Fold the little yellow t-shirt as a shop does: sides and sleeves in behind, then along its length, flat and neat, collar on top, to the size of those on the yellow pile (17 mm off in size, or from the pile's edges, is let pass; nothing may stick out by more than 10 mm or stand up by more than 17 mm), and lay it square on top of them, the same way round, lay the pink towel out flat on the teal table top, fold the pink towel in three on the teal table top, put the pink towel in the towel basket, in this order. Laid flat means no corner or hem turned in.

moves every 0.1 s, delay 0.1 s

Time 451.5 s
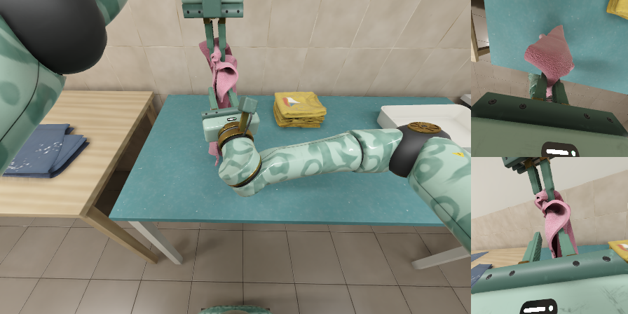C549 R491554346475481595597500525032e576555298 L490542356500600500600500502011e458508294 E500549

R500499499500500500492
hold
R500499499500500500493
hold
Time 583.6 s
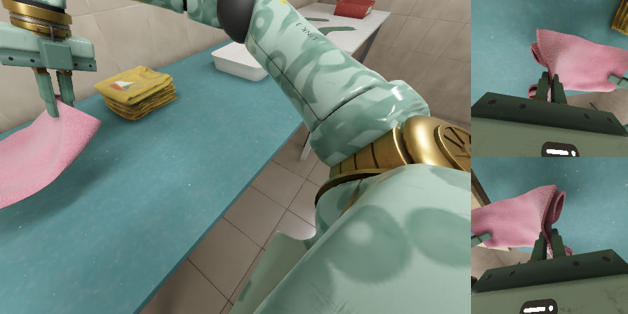C549 R415550310478592468552539576012e498514335 L385551266522592532552461576008e397518182 E443549

hold
hold
hold
hold
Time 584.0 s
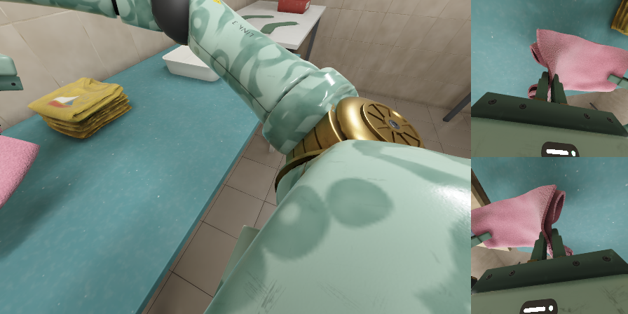C549 R403550295484592464539539584012e480514333 L380551247517592535539461584008e405518166 E434549

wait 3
E511500
E535500
E568500
E601500
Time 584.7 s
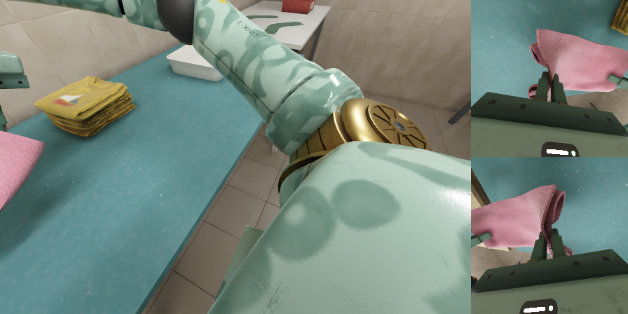C549 R406550299482592465542539582012e485514334 L381551252518592534542461582008e403518170 E437549

E626500
E638500
E636500
E619500
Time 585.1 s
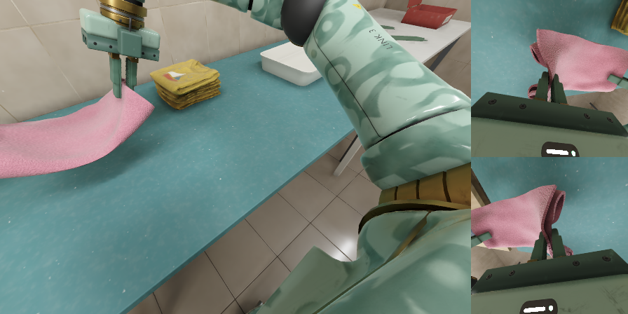C549 R451550334468592478575539553012e537514328 L407551304532592522575461553008e389518222 E464549

E591500
E555500
hold
hold
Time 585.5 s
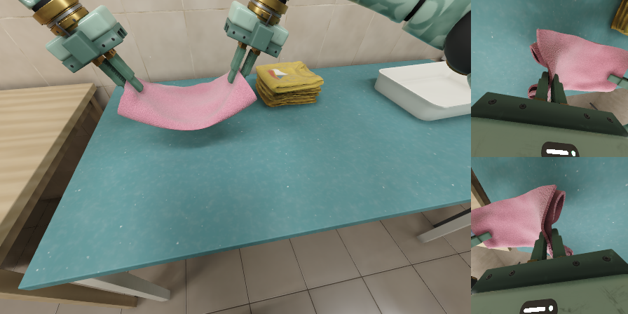C549 R503550345461592493591539516012e578514303 L450551336538592506591461516008e398518270 E490549

hold
hold
hold
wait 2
B500497500
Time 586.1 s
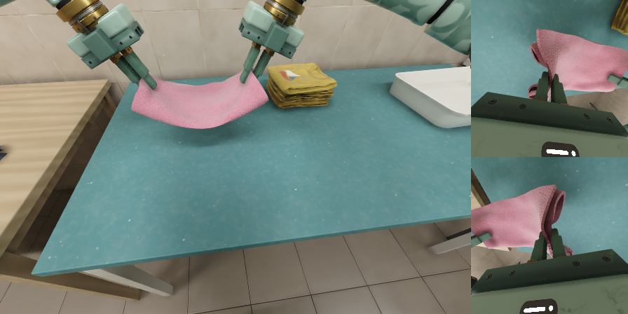C549 R507550345461592495591539513012e581514300 L454551338539592505591461513008e400518273 E491549

B501492500
B502487500
B502481500
B502476500
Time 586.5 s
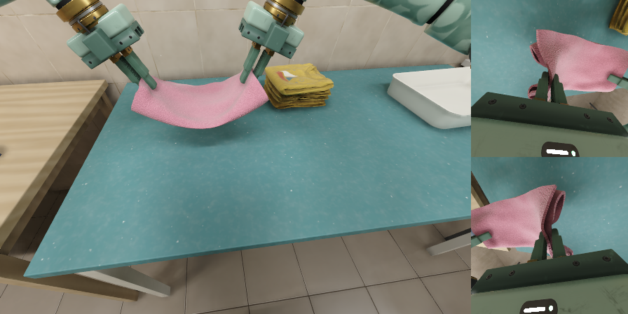C549 R507550345461592495591539513012e580514300 L454551338539592505591461513008e399518273 E491549

B503470500
B504465500
B505461500
B505455500
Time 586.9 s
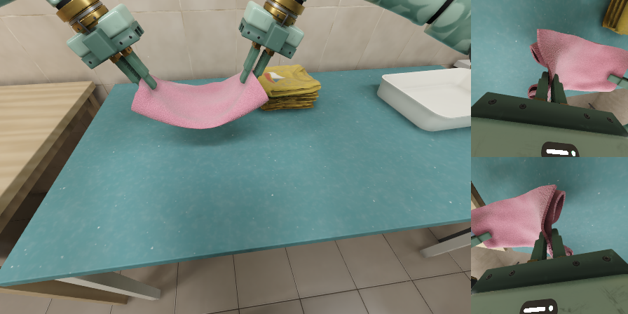C549 R507550345461592495591539513012e579514300 L454551338539592505591461513008e398518272 E491549

B505451500
B506446500
B507442500
B507440500
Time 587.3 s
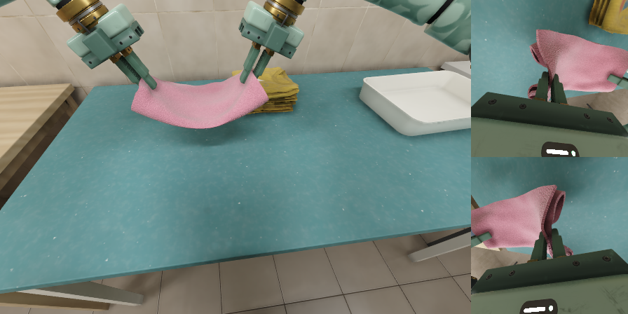C549 R507550345461592495591539513012e578514300 L454550338539592505591461513008e397518272 E491549

B507437500
B507434500
B507431500
B508430500
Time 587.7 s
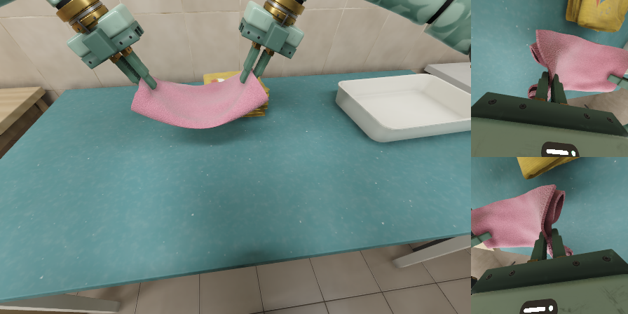C549 R507550345461592495591539513012e577514299 L454550338538592505591461513008e396518272 E491549

B509426500
B508427500
B508426500
B508427500
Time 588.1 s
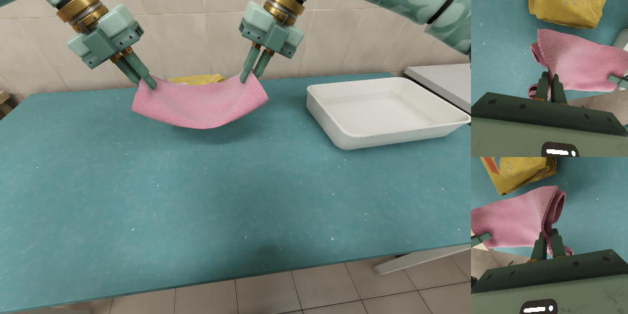C549 R507550345461592495591539513012e577514299 L454551338538592505591461513008e396518272 E491549

B508425500
B508426500
B508428500
B508429500
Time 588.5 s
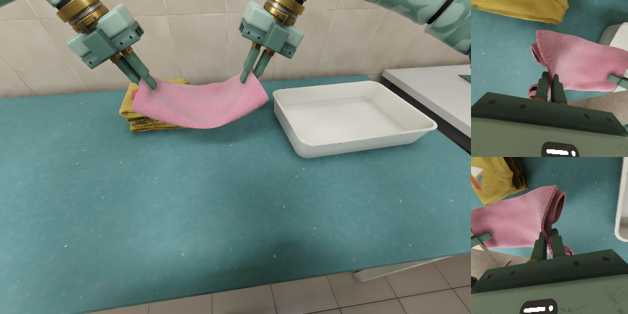C549 R507550345461592495591539513012e577514299 L454550338538592505591461513008e396518272 E491549

B508431500
B508433500
B507435500
B506439500
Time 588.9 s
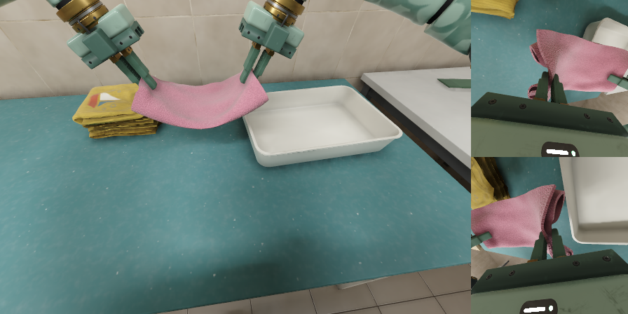C549 R507550345461592495591539513012e577514299 L454551338538592505591461513008e397518272 E491549

B506443500
B506446500
B506451499
B505456500
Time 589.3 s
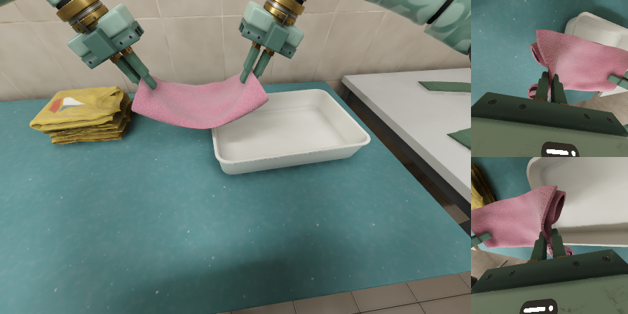C549 R507550345461592495591539513012e578514299 L454551338538592505591461513008e397518272 E491549

B505459500
B504465500
B503469500
B503475500
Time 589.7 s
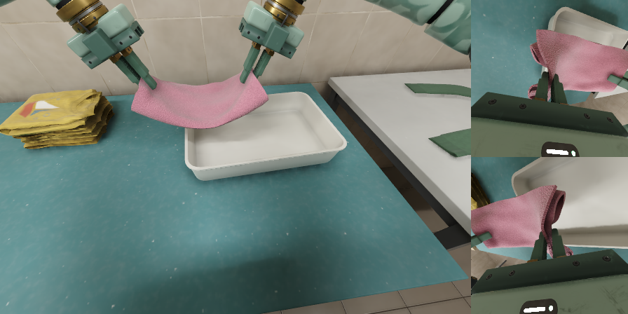C549 R507550345461592495591539513012e579514300 L454550338538592505591461513008e398518272 E491549

B502480500
B501487500
B501492500
hold
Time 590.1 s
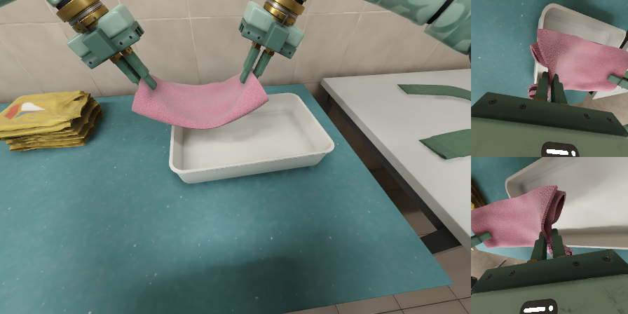C549 R507550345461592495591539513012e580514300 L454550338538592505591461513008e399518273 E491549

hold
hold
hold
hold
hold
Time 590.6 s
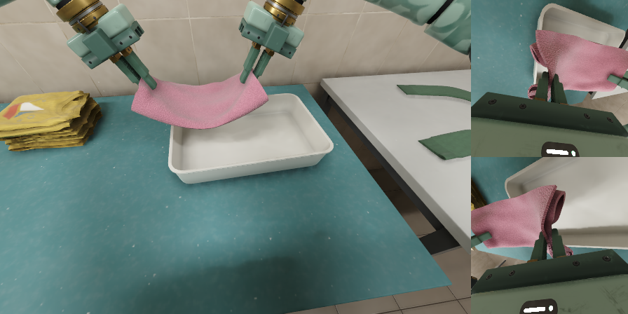C549 R507550345461592495591539513012e581514300 L454550338539592505591461513008e400518273 E491549

R504500500 L504500499
R508500501500499500500 L509500500500499500500
R513501503 L513500501
R515501504500499500500 L515501501500498500500
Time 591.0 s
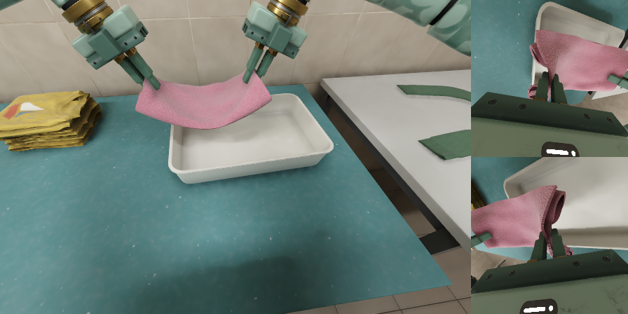C549 R509551345461592494591539514012e582514300 L457551338538592505591461513008e401518273 E491549

R517502504500498500500 L517502501
R518503503 L519503500501498500500
R519504504500498500500 L519503501
R519504504 L519503501500498500500
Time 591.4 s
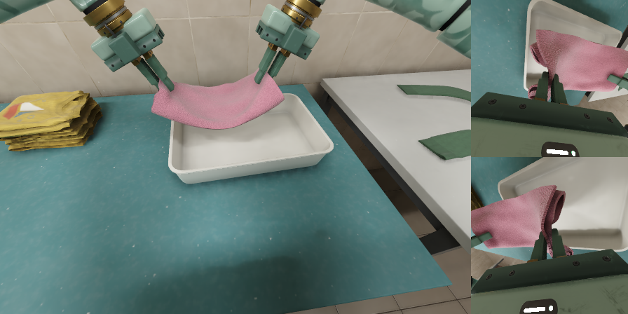C549 R516552347461592493591539515012e585516299 L464552339538592507591461516008e404518275 E491549

R517504503500498499500 L517504502
R516505502 L516504501
R515506502 L515505501501499500500
R515507502 L515506501
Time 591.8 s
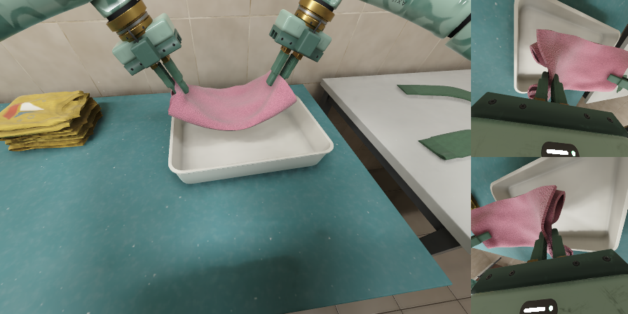C549 R523554349462592492590539517011e589518299 L471554340538592507591461517008e409518278 E491549

R514508502 L514509502
R513509502501500499500 L513510502
R513511501 L512512501
R512512501 L511512501500499501500
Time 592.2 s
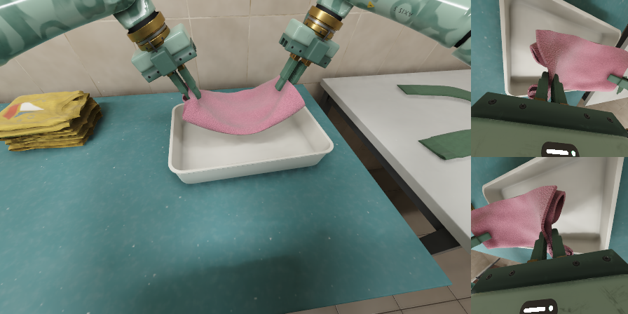C549 R529558350462592493591538517011e593520298 L477559341538592508591461517008e412520280 E491549

R509513501 L509512501
R506513500500499499500 L506513501
R503513500 L504513500500500500500
R502512500501500499500 L502512500500500501500
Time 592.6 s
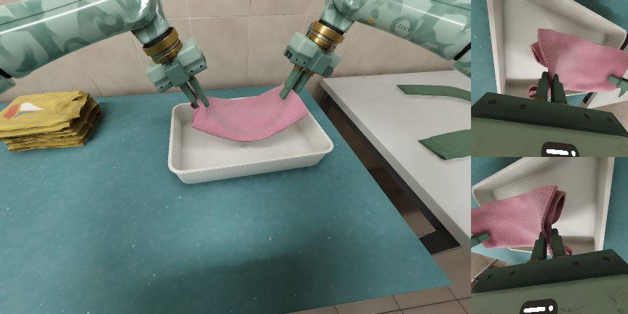C549 R533565351463593493591537518011e595523297 L481565342537593508591462518008e415523281 E491549

R502513500 L501513499
R502515499500500499500 L501514499499500501500
R501514499500500498500 L501514500499500501500
R500514500 L501514500500500502500
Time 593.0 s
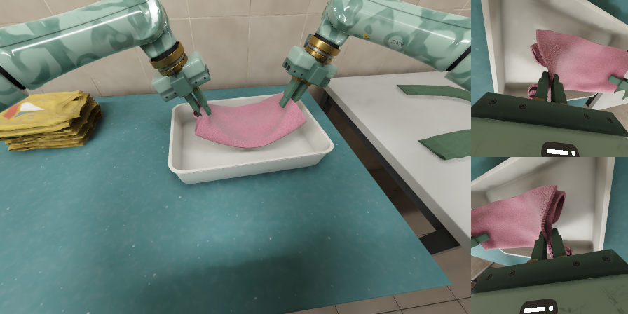C549 R534571351465593493592536518011e596526297 L481571342536593507591464518008e415526282 E491549

R500513499501500499500 L500514499
R501513499 L500513499500500501500
R501512499500500498500 L500512499500499502500
R501512500 L500512499
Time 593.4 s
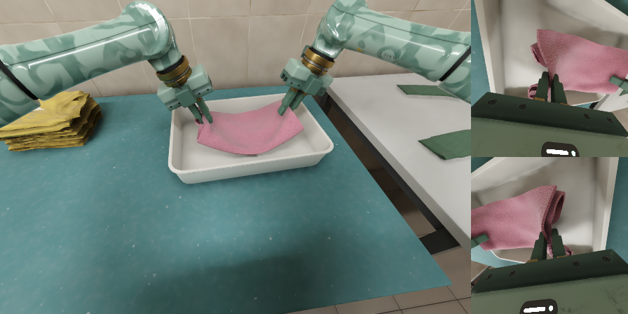C549 R534577351466594494592535518011e597529297 L482577342534594506592466518008e416529283 E491549

R500512500501500498500 L499512499499500502500
R500512499501500498500 L499512500499500502500
R501510499501500498500e499500501 L500510500500500502500
R501509499500500498500 L499509499500500502500
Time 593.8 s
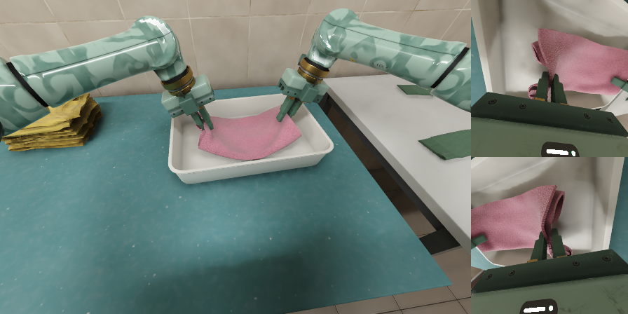C549 R534582351469595494593532518011e596531298 L481582342531595506593469518008e417531283 E491549

R500506500500500498500 L499507499500500502500
R501505500 L500505499
R501502499
hold
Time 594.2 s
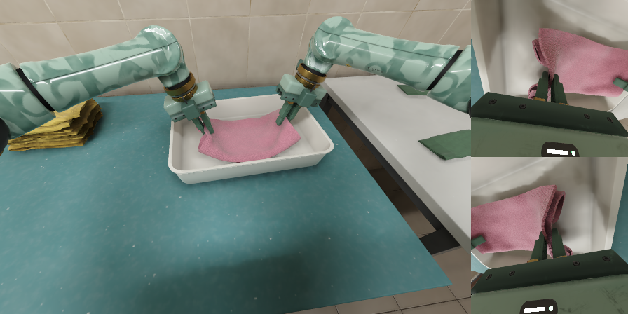C549 R534585351471596494594530518011e595531298 L481585341529596506594470518008e417533283 E491549

hold
R500499500
hold
R500500499501500499500 L499500499500500501500
R501501499 L499501499
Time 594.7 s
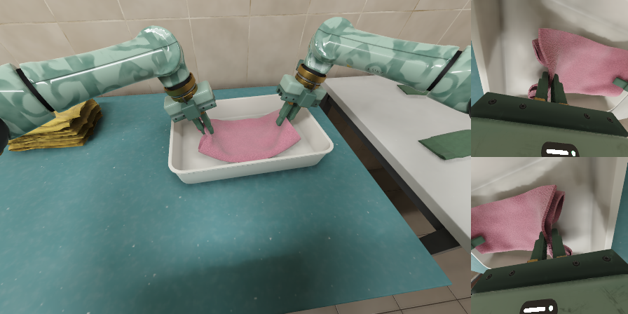C549 R534586351471595494594530518011e596532298 L481585342529596506594470518008e417533284 E491549

R502502500500500498500 L498503499499499502500
R502504500500500498500 L498505500499499502500
R502505500501499497500 L498505500499500503500
R502506500501499497500 L497505499
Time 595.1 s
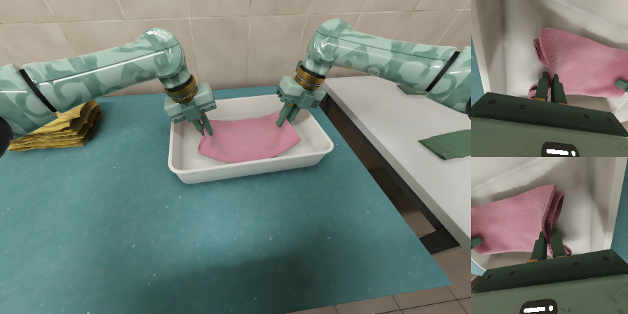C549 R535587351473596495594527518011e595532298 L481587342527596505594473519008e418533284 E491549

R502505500501500497500 L497505499500500503500
R502505500 L498506499
R502505499501500498500 L499505499500500502500
R501505499500500497500 L499505499499500503500
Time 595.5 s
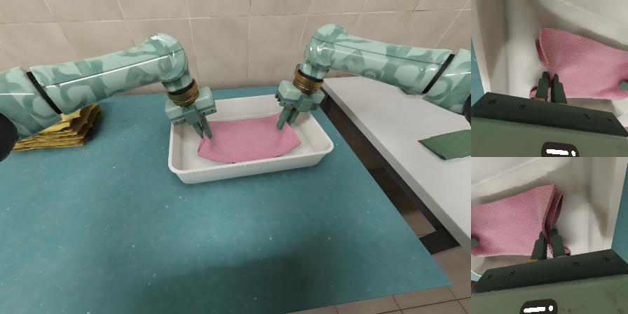C549 R536589351477597496595524519011e595532298 L480590342524597505595476519008e419533284 E491549

R501505500500500497500 L498505499
R501505500 L499505499500499502500
R501504499501500498500 L499504499500499502500
R501503499 L499503499500500503500
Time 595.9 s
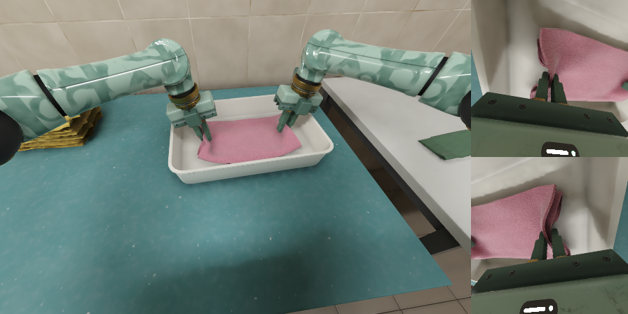C549 R536592351480598496596521519011e594533299 L479592341521598504596479519007e420534284 E491549

R500502500 L499503499
R500502500500500499500
hold
hold
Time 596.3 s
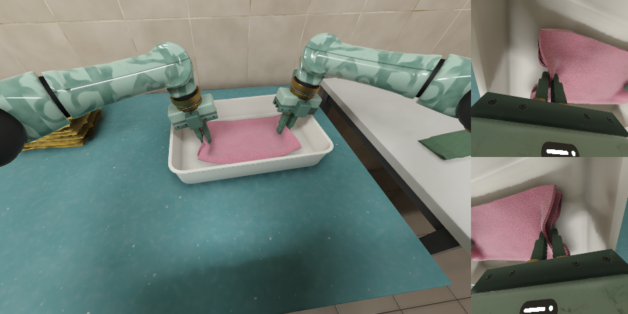C549 R536593352481598497596519519011e593533299 L479593341518598504596481519007e421534285 E491549

R501499499
hold
hold
L499500499499500501500
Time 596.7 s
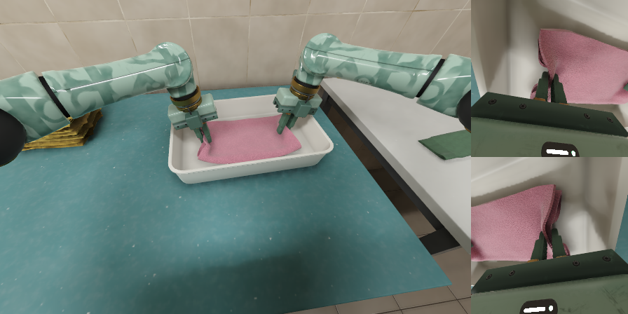C549 R536593351482598497596519519011e594533299 L479593341518598504596481519007e421534285 E491549

R502499500500500499510 L499500499499500501510
R503500500500500498505 L498500499500500502508
R503500499501500498503 L497499499500500502517
R503499499501500498500 L497499499499500502500
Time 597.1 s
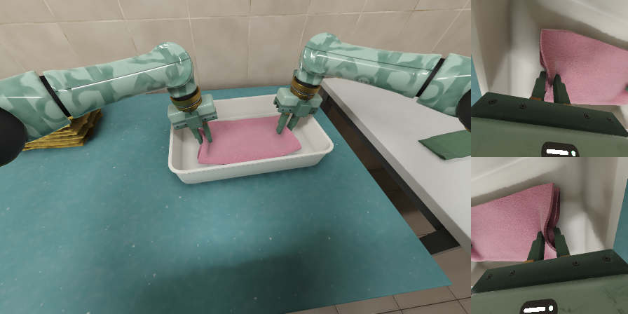C549 R537594352483599497597517519017e593533299 L478594341517599503597483519016e421534285 E491549

R504499500500500498513 L497500499499500502507
R503499500500500498500 L497500499500500502500
R503499500500500498506 L496499499500500502506
R504499500501500498500 L496499498500500503500
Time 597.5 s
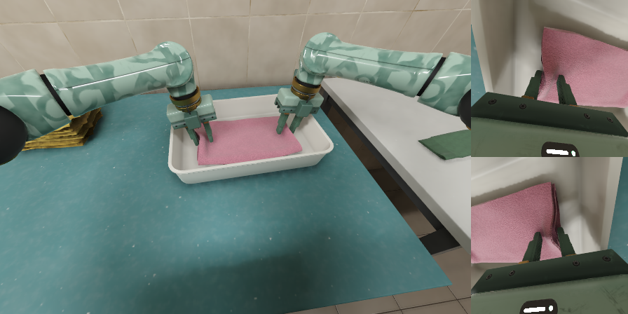C549 R539593352486599497597514519038e594533299 L477594341514599502597486519038e422534285 E491549

R504499500501500498505 L497499498500500503505
R503499500500500498500 L497499499
R502499500500500498500 L497499499500500501500
hold
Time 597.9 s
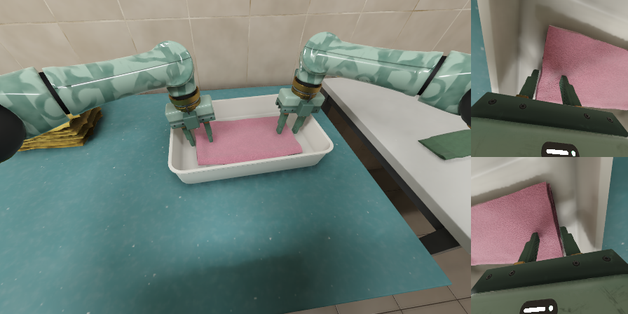C549 R540593352489599498598511519043e593532299 L475594341511599502598489519042e422533285 E491549

R501499499
hold
hold
R500495499 L500495500
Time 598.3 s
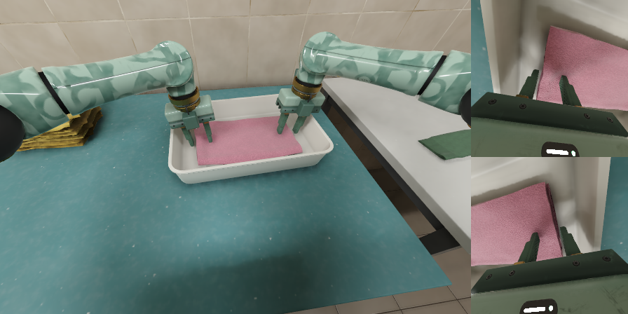C549 R540593352490599498598510519043e593532299 L475594341510599502598489519042e421533285 E491549

R500491499 L500491499
R500487499 L500487499
R500484499 L500484499
R500481499 L500481499499500501500e503485499
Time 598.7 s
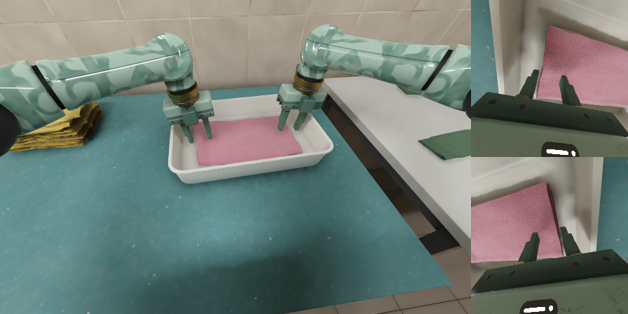C549 R540589352490599498598510519043e594530299 L475590341510599502598489519042e421531285 E491549

R500479499 L500479499
R500478499500500499500 L500478499
R500478499 L500478499
R500478499500500499500 L500478499500501501500
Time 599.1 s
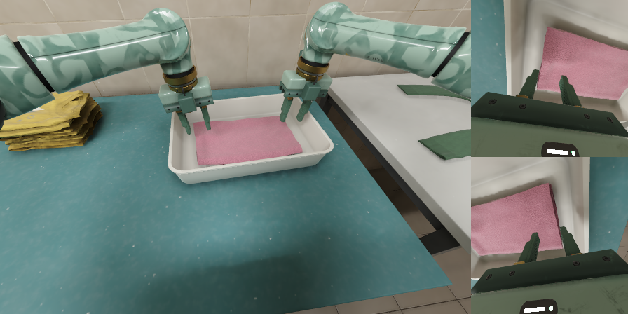C549 R540581352490600498598510519043e593526298 L475581340510600501598490519042e422525284 E491549

R500478498500500499505 L501478498500501501505
R500478496501500499500 L499478496501500501500
R501478493502500499512 L497478493501500501509
R503477489502500500500 L495477488502500501500
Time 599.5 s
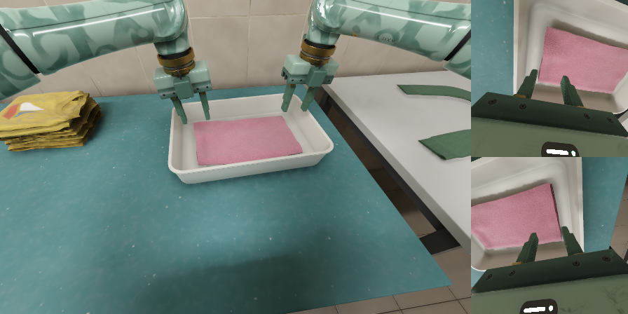C549 R541571351492600499598508519056e593521298 L475571340508600502598492519057e423520283 E491549

R505478486502500500510 L494477484502500502509
R505479483503500499500 L491478481502500502500
R505480481503500499508 L491480479502500502508
R505484480503501499500 L490484478503500502500
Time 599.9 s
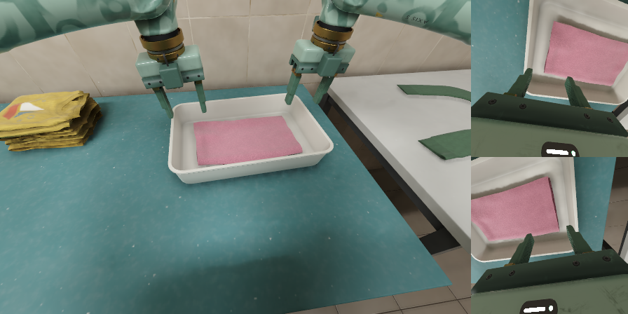C549 R542562345492600504598507519074e598516294 L471562333506600505598493518074e417513280 E491549

R507487479503501499508 L489487477503500502508
R508489476503500499500 L487489473502500502500
R509490473503500499508 L485490469502501502508
R511490469503501499500 L482490464503501502500
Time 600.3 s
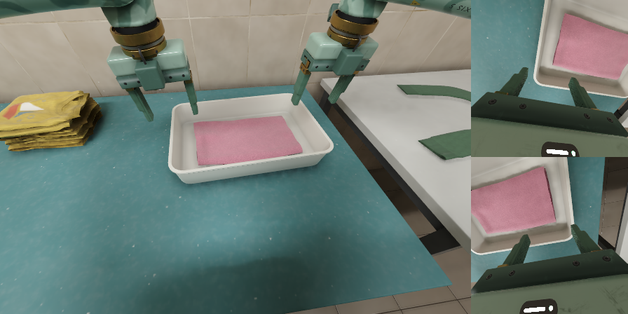C549 R545557335494599509598505519090e605513288 L467557322503599510598495518090e408507274 E491549

R512490466503501499507 L480491461503500502507
R513491465503500499500 L479492459502500502500
R513493465503500499506 L478493458502500503507
R513494465503501499500 L478494459502500503500
